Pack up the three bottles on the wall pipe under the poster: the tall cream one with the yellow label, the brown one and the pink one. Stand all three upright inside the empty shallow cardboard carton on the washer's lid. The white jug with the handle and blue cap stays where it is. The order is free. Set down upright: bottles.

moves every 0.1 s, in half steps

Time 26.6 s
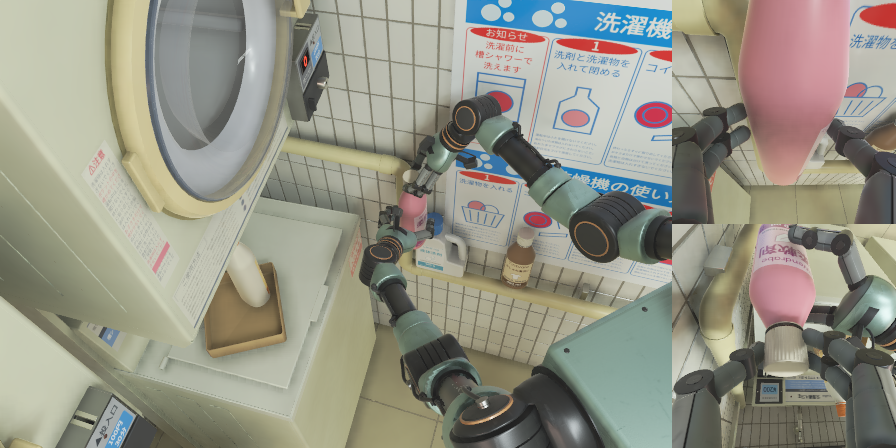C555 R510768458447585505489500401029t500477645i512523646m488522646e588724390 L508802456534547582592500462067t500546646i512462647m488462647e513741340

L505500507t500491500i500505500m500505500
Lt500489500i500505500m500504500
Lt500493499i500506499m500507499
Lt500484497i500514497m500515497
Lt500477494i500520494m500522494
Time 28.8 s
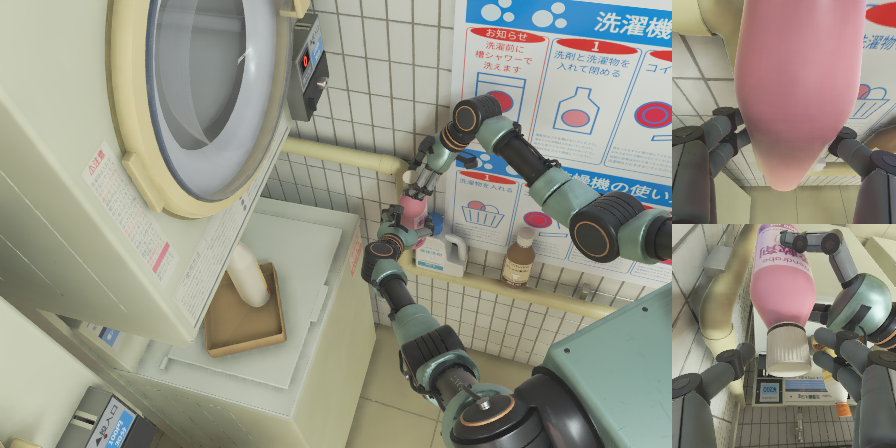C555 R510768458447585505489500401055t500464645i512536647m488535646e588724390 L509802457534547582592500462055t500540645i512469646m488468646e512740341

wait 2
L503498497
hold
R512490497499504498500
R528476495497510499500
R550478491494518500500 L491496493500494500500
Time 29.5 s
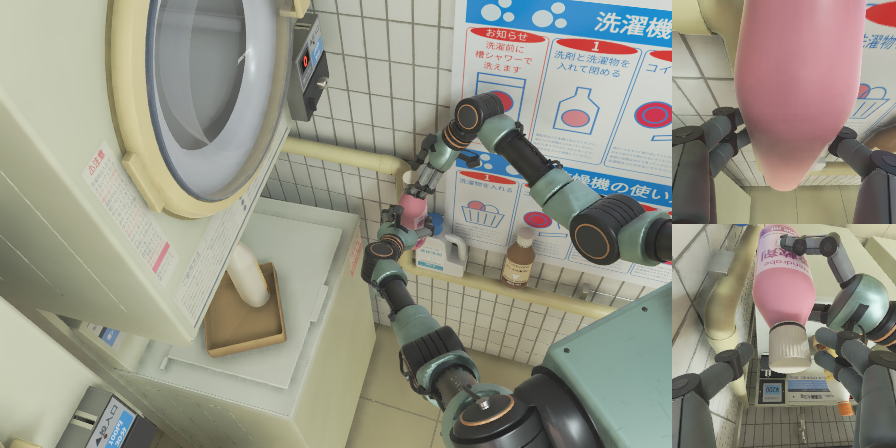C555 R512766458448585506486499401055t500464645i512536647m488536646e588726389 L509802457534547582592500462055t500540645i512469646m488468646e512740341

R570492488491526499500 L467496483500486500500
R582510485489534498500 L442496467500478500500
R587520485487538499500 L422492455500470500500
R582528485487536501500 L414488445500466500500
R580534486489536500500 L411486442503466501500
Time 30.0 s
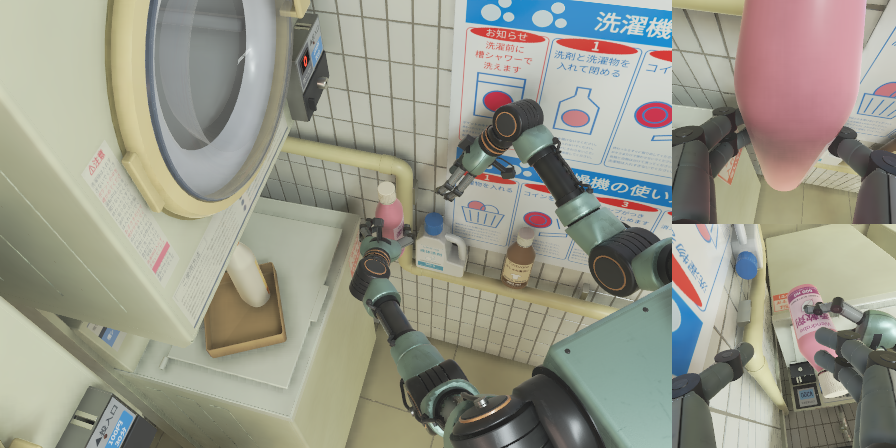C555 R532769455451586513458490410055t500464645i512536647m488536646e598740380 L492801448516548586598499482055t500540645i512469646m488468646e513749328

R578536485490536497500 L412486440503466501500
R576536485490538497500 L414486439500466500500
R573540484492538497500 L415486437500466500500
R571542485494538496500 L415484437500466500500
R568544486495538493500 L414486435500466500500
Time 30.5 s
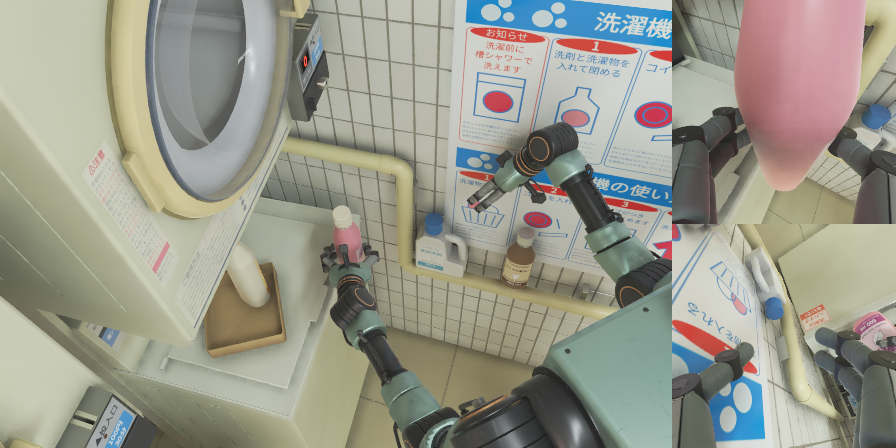C555 R551779451459589522430485430055t500464645i512536647m488536646e609750370 L468798432489547588599500512055t500540645i512469646m488468646e510755311

R564544488497538493500 L416486438500468500500
R561548491497538493500 L415488437501468502500
R556548495499538492500 L416488438501470502500
R553548499498538490500 L415490441500470500500
R549550500500538489500 L409490443500468500500
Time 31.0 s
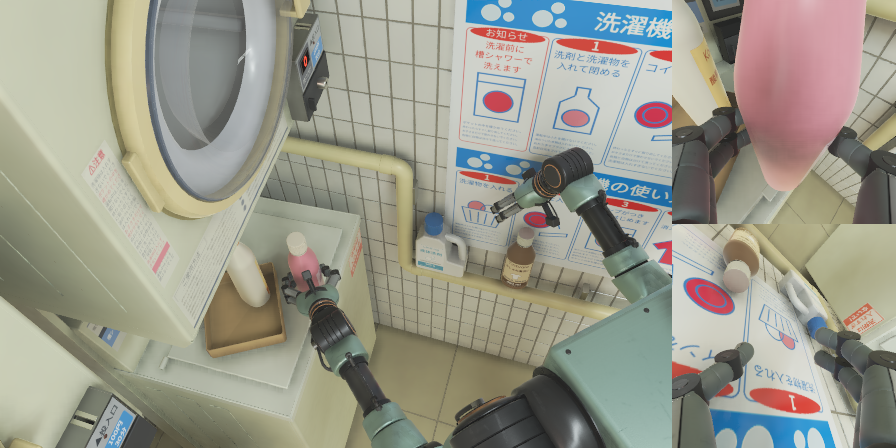C555 R565790450473591530411489456055t500464645i512536647m488536646e615755362 L447795417468547582593500536055t500540645i512469646m488468646e503756299

R543552505501536491500 L409492450500468500500
R537554507501538491500 L404494452500468500500
R532556511503538492500 L400494459500466500500
R527558513503538492500 L400494468500466500500
R522556513503532492500 L400496481500466500500
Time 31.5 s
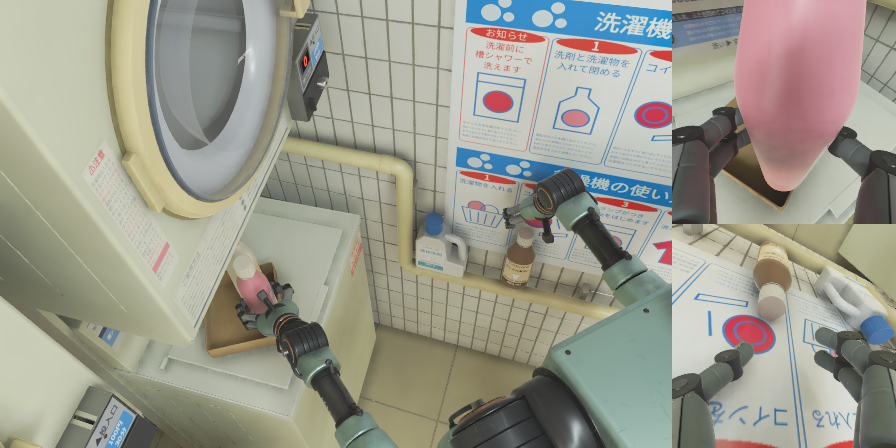C555 R576806452494593537400497491055t500464645i512536647m488536646e615755359 L419794403444547568577499563055t500540645i512469646m488468646e493752297

R515548511504524494500 L398498493501466502500
R509536507503514497500 L410498505501470502500
R505516502 L434498513500480500500
R504502500500502500500 L465498514
L488496507498496501500
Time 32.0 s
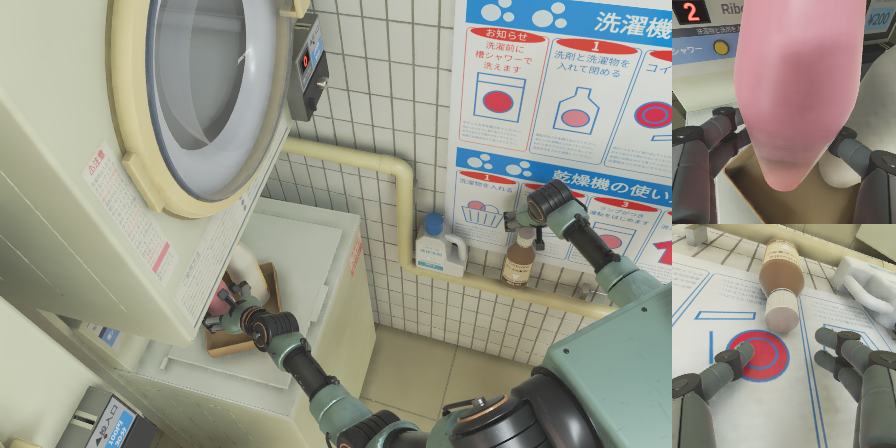C555 R578814454502592539400500503055t500464645i512536647m488536646e614755361 L398794404431547556563499578055t500540645i512469646m488468646e486746310

R504498499500500500500
hold
L504498499
R502510499 L500512500
R502526499 L496534500497502499500
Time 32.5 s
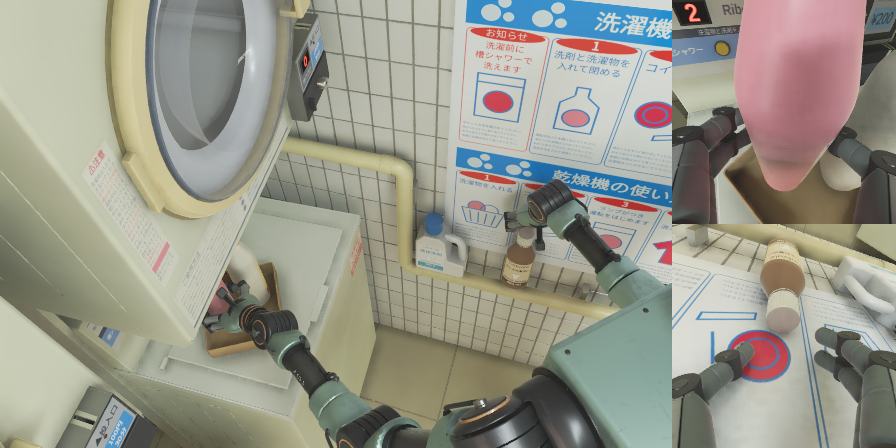C555 R578815454502592539400500503055t500464645i512536647m488536646e614755361 L397795404431547555562500578055t500540645i512469646m488468646e485746312

R504542499 L496548500496502500500
R504548499 L497548499496502500500
R504548499 L502536499
R503542497 L504516499
R503530497
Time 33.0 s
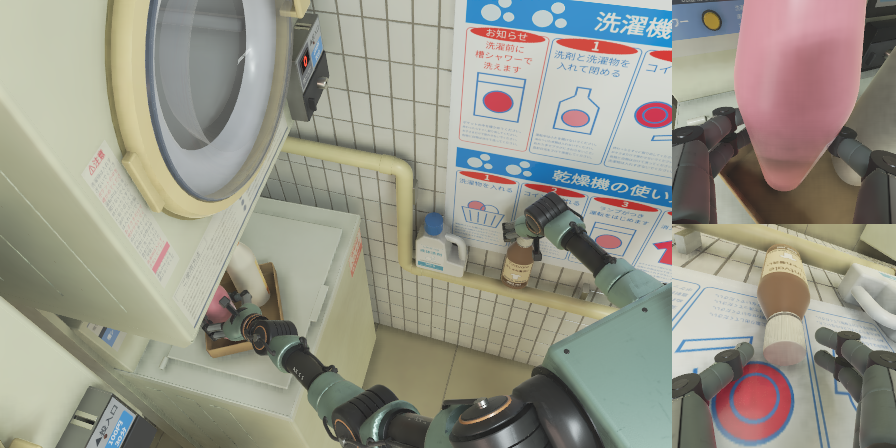C555 R578826454502592539400501503055t500464645i512536647m488536646e614754363 L396805404432549554563502578055t500540645i512469646m488468646e484743318

R503514497 L504496499
R502502499
R502500499498500501500
hold
hold
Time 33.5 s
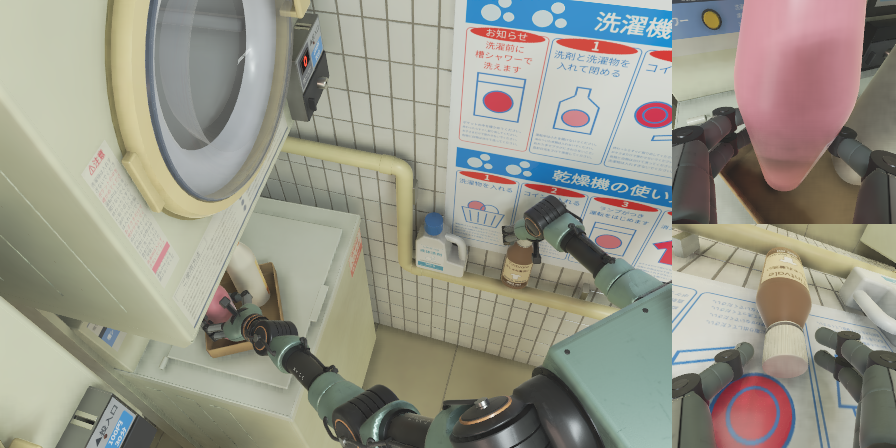C555 R578828454502592539400500503055t500464645i512536647m488536646e614754364 L396805404432549554563502578055t500540645i512469646m488468646e484743318

hold
hold
L504494499
hold
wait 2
L502500499
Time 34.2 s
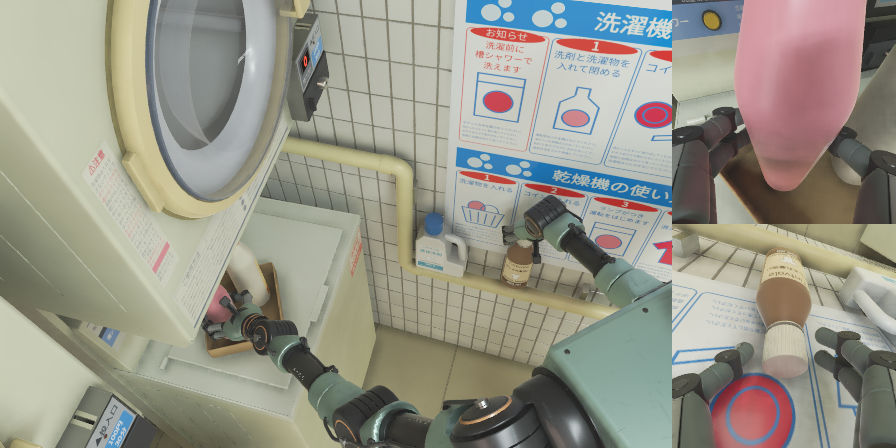C555 R578828454502592539400500503055t500464645i512536647m488536646e614754364 L396805404432549554563502578055t500540645i512469646m488468646e484743318

L502504499
L504506499
L504508499
L502508499
L504496499
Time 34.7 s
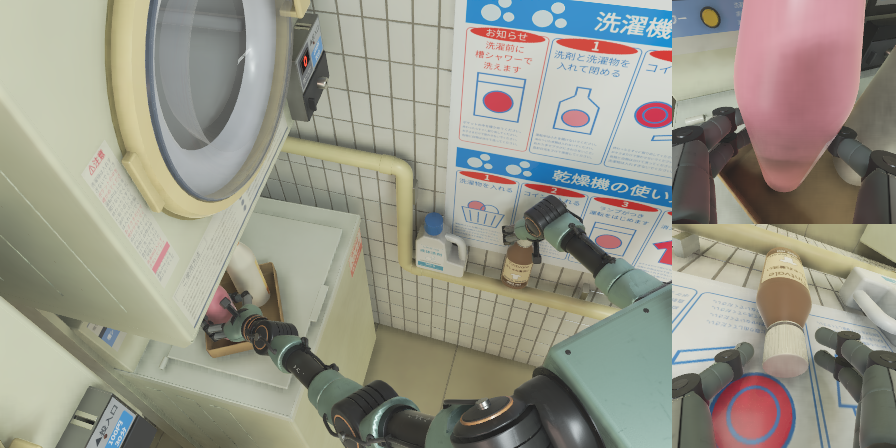C555 R579828454502592539400500503055t500464645i512536647m488536646e614754364 L396806404432548555563502577055t500540645i512469646m488468646e484741320

hold
hold
hold
hold
hold
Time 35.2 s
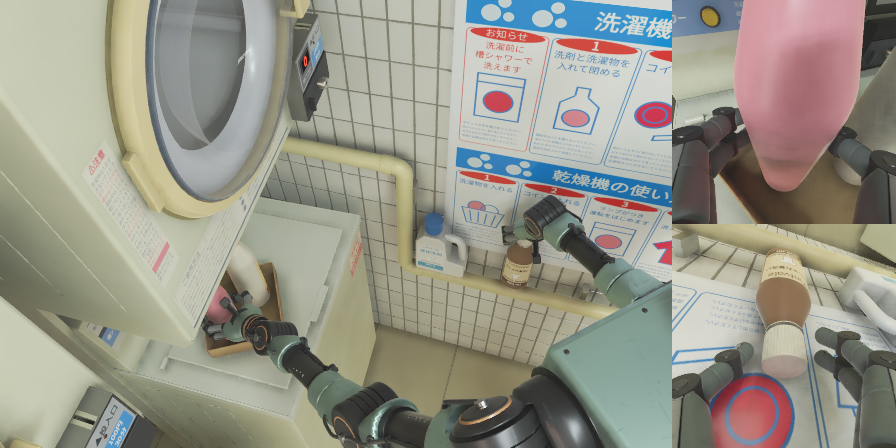C555 R578828454502592539400500503055t500464645i512536647m488536646e614754364 L396806404432549554563502578055t500540645i512469646m488468646e484742319

Rt500503500i500497500m500497500 Lt500480496i500516496m500517496
Rt500511500i500488500m500489500 Lt500492499i500506499m500507499
Rt500511500m500488500 Lt500501500i500499500m500499500
Rt500511500i500488500m500488500 Lt500502500i500498500m500498500
Rt500501500i500498500m500499500 Lt500503500i500497500m500497500
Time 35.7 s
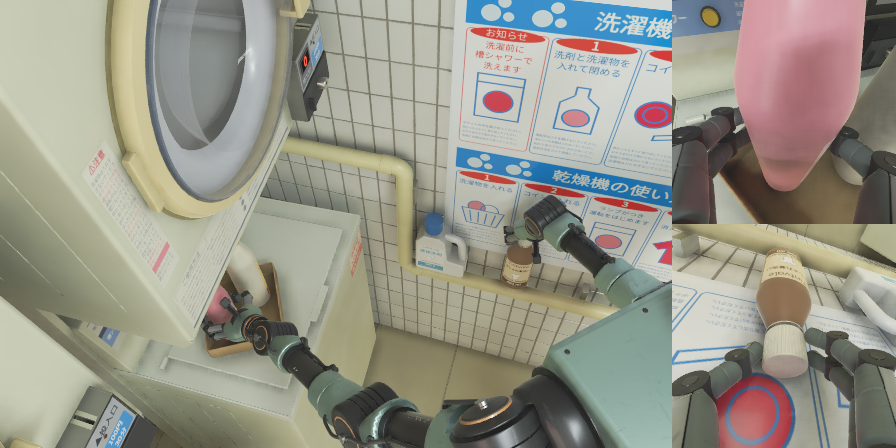C555 R578828454502592539400500503034t500474645i512525647m488525646e614754364 L396806404432549554563502578059t500542645i512467647m488466647e484742319

Rt500508498i500493498m500494499 Lt500503500i500496500m500496500
Rt500517494i500487495m500489496 Lt500511500i500485500m500486500
Rt500523491i500482494m500483495 Lt500518500i500478500m500479500
Rm500485495 Lt500518501i500476500m500476500
Rt500520493 Lt500511500
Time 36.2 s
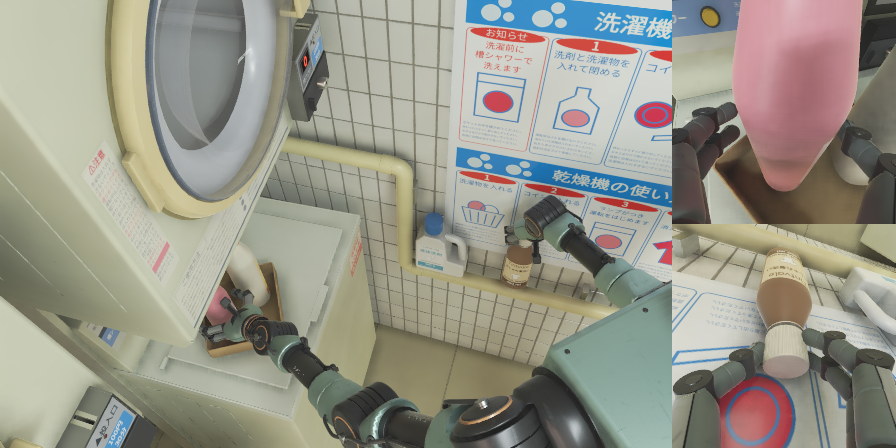C555 R578828454502592538400500503029t500477644i512523646m488522646e614754364 L396806404432549554563502578088t500556645i512450647m488451647e484742319

Rt500515495i500487496m500490497 Lt500505500
hold
hold
Li500499500
hold
hold
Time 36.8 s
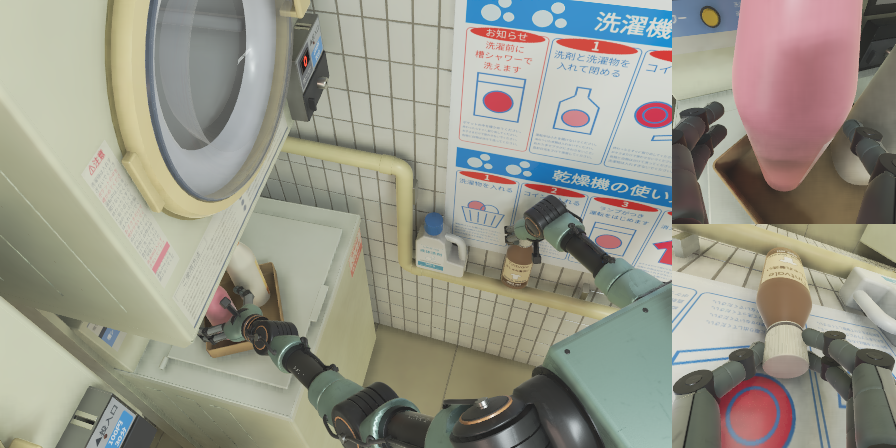C555 R578828454502592539400500503029t500477645i512523646m488522646e614754364 L396806404432549554563502578108t500563646i512438647m488438647e484742319

hold
Lt500499500
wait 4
L505496496
L515492488
R501494497 L528488478500502500500
R500480494500494500500 L544486470500506500500
R499462492500488500500t500516494i500486496m500488496 L558482467500510500500
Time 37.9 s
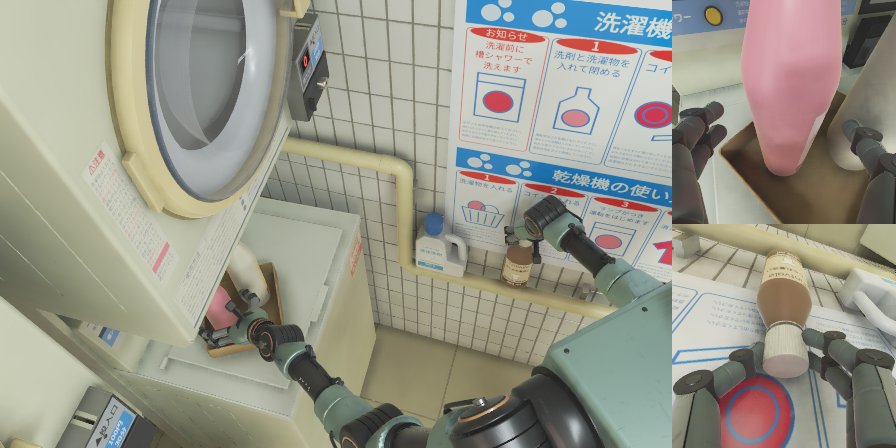C555 R578827453501592538400500502029t500477645i512523646m488522646e614754363 L401805401433549555564502576108t500563646i512438647m488438647e488747310

R496444489501480502500t500519493i500484495m500487496 L572480476498516501500
R494432485501470502500t500521492i500482495m500485495 L582482489498522501500
R492432486502464499500t500522491i500482494m500484495 L588484504498528501500
R489438489500462500500 L587484513498528501500
R487442488500460500500i500481494 L587486520498528501500
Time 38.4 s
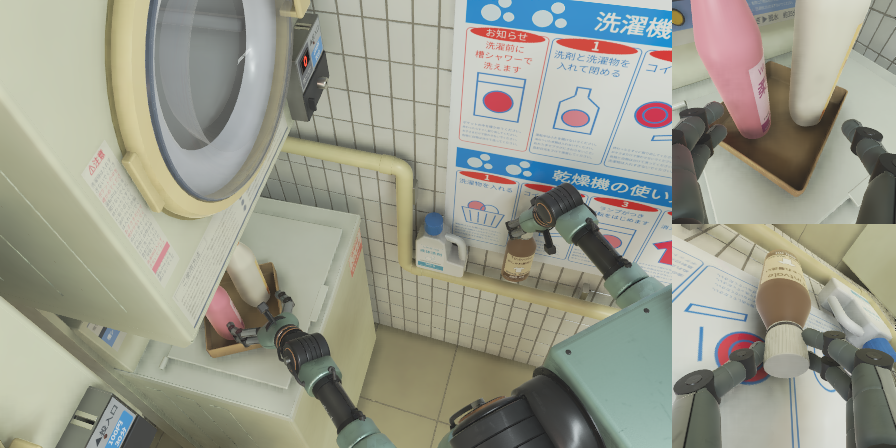C555 R576812450491592538403500475029t500477645i512523646m488522646e617756357 L422800399445550567578503562108t500563646i512438647m488438647e495754294

R486442491500460500500 L586488522498530501500
R483444489500460500500 L587486524500530500500
R481442490500460500500 L586484527500530500500
R477444492500460500500 L587486530500530500500
R474444495500460500500 L586486533500532500500
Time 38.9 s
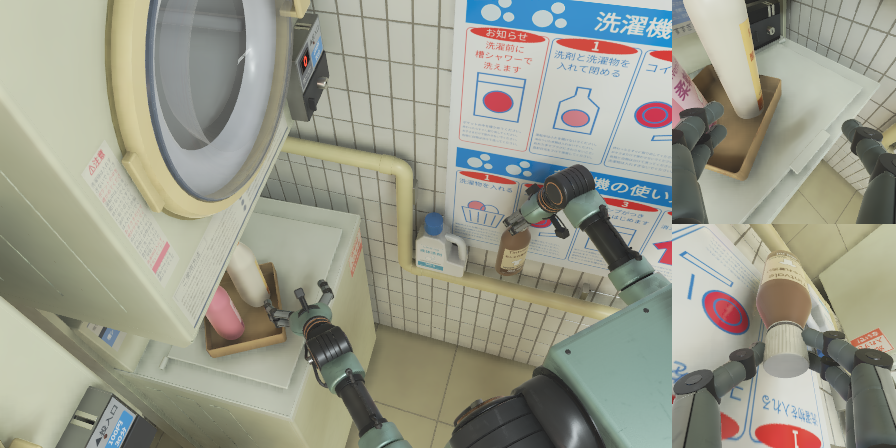C555 R570798447478592532418501443029t500477645i512523646m488522646e617756358 L444797407463551578591504540108t500563646i512438647m488438647e503756292

R471446498501460502500 L584488534500532500500
R468448500499462503500 L580488533500530500500
R463448504498460501500 L581488537502532499500
R456450509500460500500 L580488540502532499500
R444452516500460500500 L580488540502532499500
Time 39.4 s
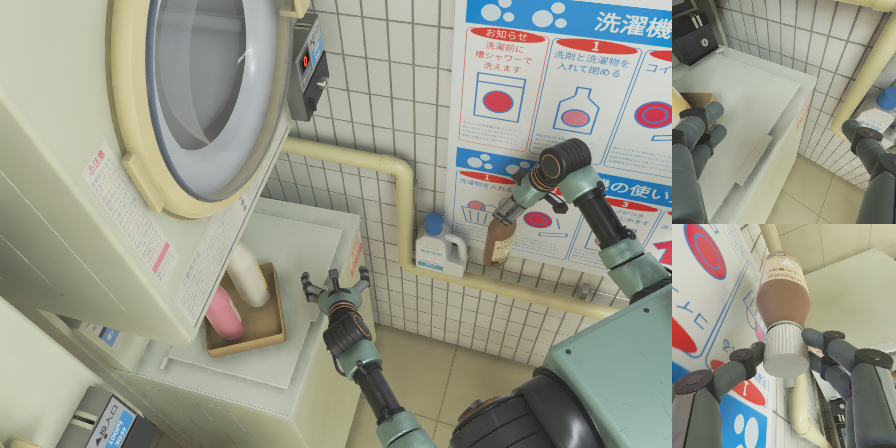C555 R560785448468592522444500417029t500477645i512523646m488522646e612753366 L466795416487551585599504513108t500563646i512438647m488438647e509758296

R431454521500462500500 L577488538502532499500
R418454526501464502500 L575490537504532500500
R405456526501464502500 L573492538504532500500
R399458527501468502500 L573494538504532499500
R396462526501472502500 L573494538506532498500
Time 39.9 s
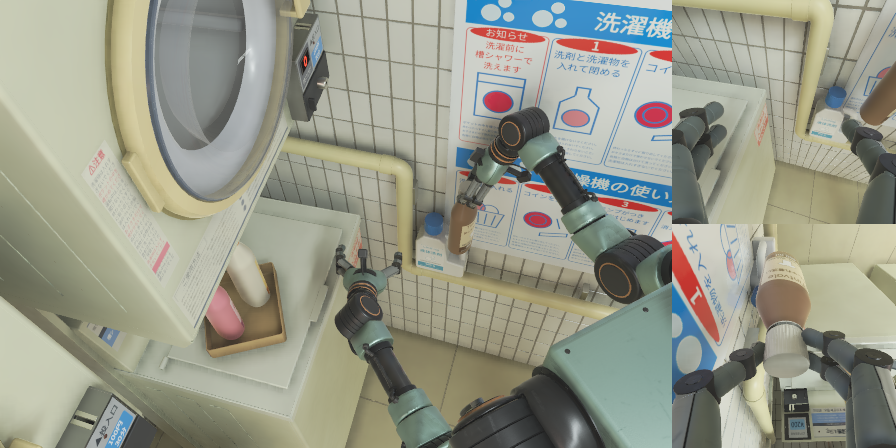C555 R537775454463592510474500404029t500477645i512523646m488522646e597739381 L485793427511548587599504486108t500563646i512438647m488438647e514757305

R398466520500474500500 L570494535506530500500
R403468516500478500500 L564494533506528500500
R420474510501484502500 L551494525504524499500
R437480503501488502500 L540494519502518499500
R461486500 L525496509502510499500
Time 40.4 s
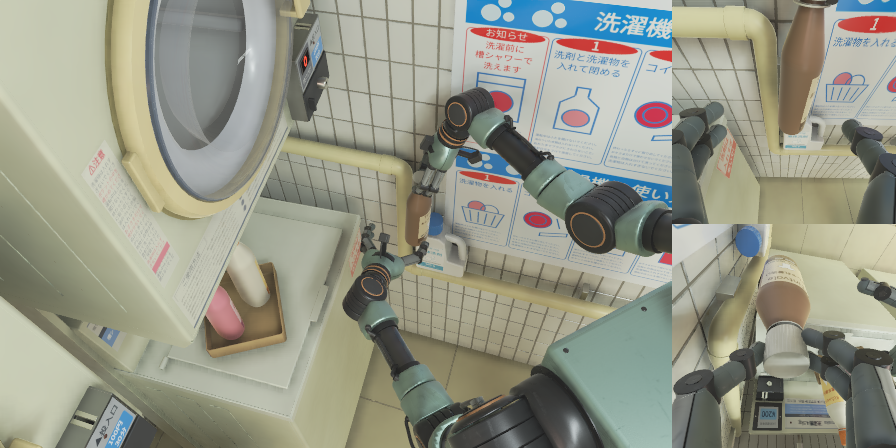C555 R513769458462592503492500400029t500477645i512523647m488522646e585718393 L500792435531544584593504464108t500563646i512438647m488438647e515755315

R487490499501498502500 L511498502
hold
hold
hold
hold
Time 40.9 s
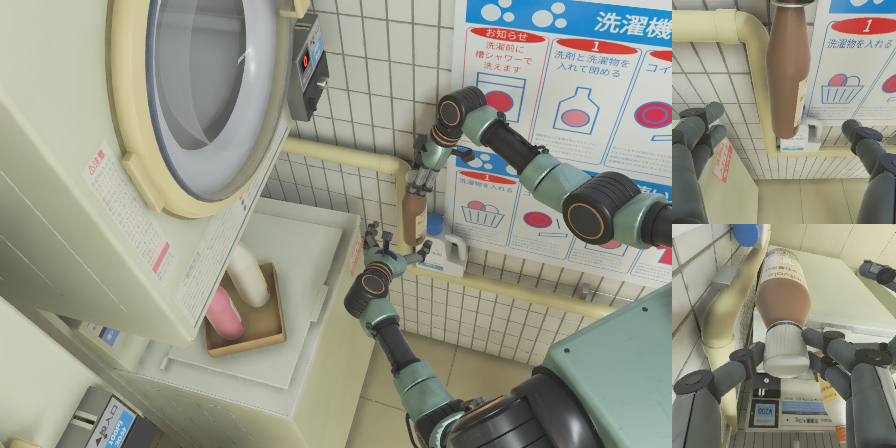C555 R511768458461592503493500400029t500477645i512523647m488522646e584715394 L501792436532544584593504462108t500563646i512438647m488438647e516755315

hold
L502500499
hold
R506494498
L503498497
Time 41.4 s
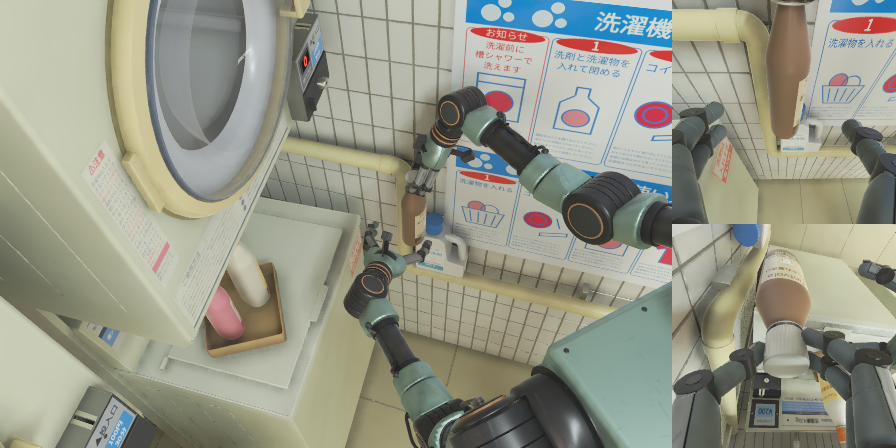C555 R511768458461592503493500400029t500477645i512523647m488522646e584715394 L501792436532544584593504462108t500563646i512438647m488438647e515755315

hold
hold
hold
L511506517t500494500i500505500m500505500
L518514536t500488500i500511500m500511500
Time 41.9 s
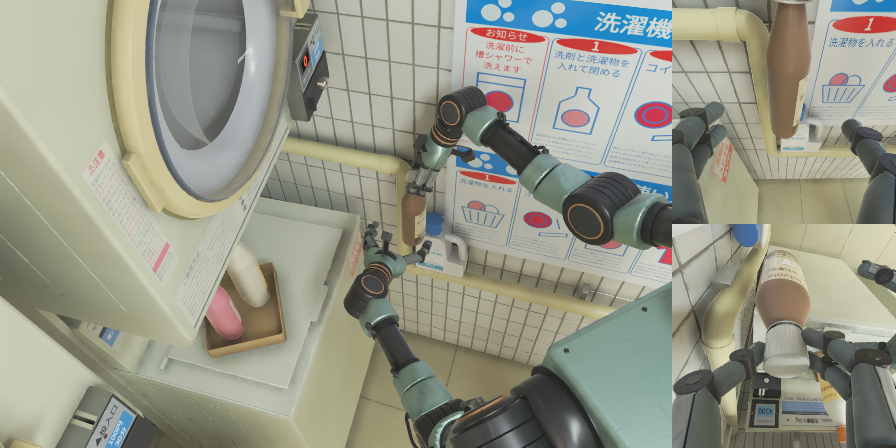C555 R511768458461592503493500400029t500477645i512523647m488522646e584715394 L501793437532544584593504462106t500562646i512439647m488439647e515755316

L525520553i500511500m500511500
L524524555499500503500t500492500i500511500m500511500
L527526558t500496500i500512500m500512500
L526524554t500496500i500512500m500512500
L523520549t500495500i500512500m500512500
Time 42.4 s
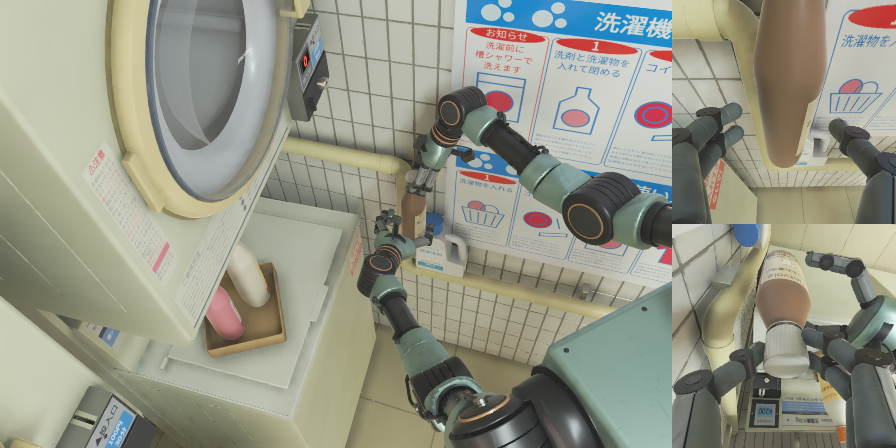C555 R511768458461592503493500400029t500477645i512523647m488522646e584715394 L507800452532544584592504462077t500550646i512456647m488456647e515747333

L516516537t500493500i500512500m500512500
L512508521t500491500i500512500m500512500
Lt500491500i500510500m500510500
L503498497t500489500i500505500m500505500
Li500504500m500499500
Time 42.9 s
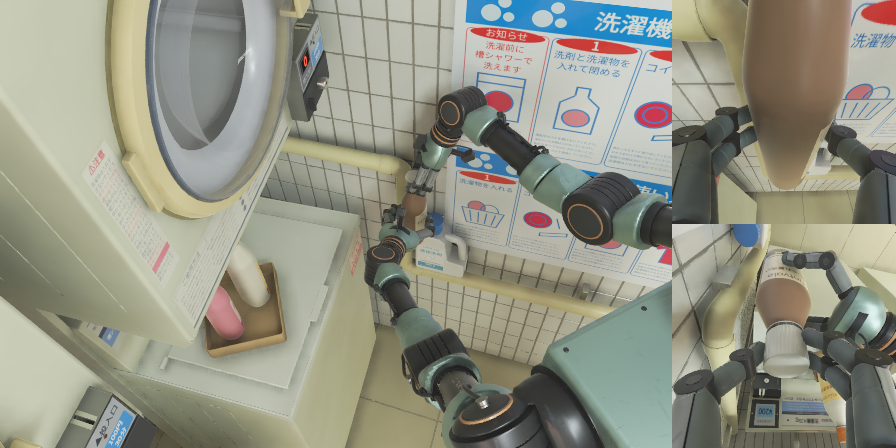C555 R511768458461592503493500400029t500477645i512523647m488522646e584716393 L509802457532544584593504462052t500540646i512471647m488470647e513741340

Lt500492498i500507498m500507498
Lt500485496i500515496m500516496
Lt500477494i500521494m500522494
Li500519494
Lt500475494i500520495m500521495
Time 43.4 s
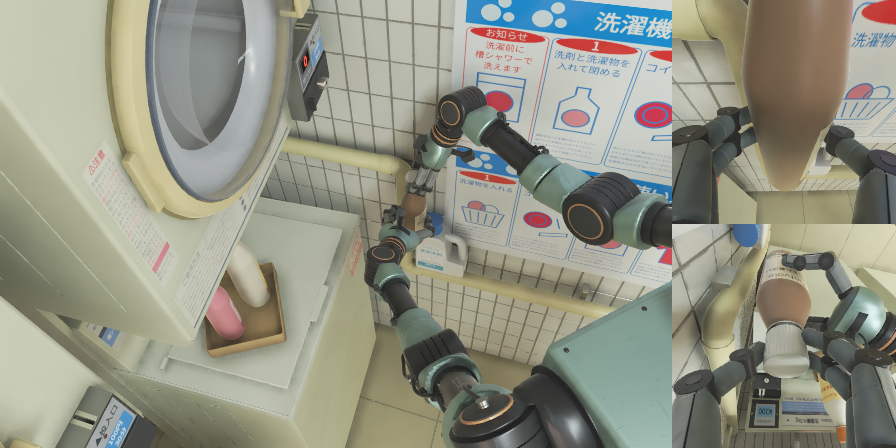C555 R511768458461592503493500400029t500477645i512523647m488522646e584715393 L509802457532544584593504462049t500538645i512472646m488472646e513741340

hold
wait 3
Rt500521492i500481493m500483494
hold
L505496496
hold
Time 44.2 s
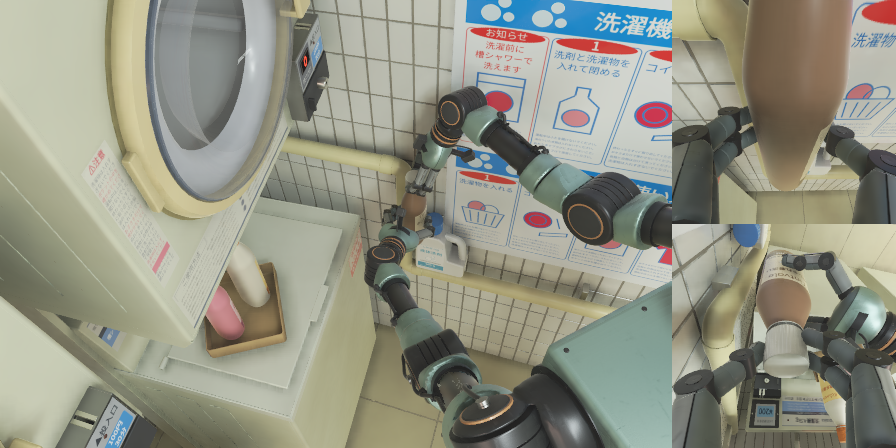C555 R511768458461592503492500400029t500477645i512523646m488522646e584715394 L509802457532545584593504463049t500538645i512472647m488472647e513741340

hold
hold
R504498499t500511496i500490497m500492497
Rt500501500i500499500m500499500
Rt500498500i500501500m500501500
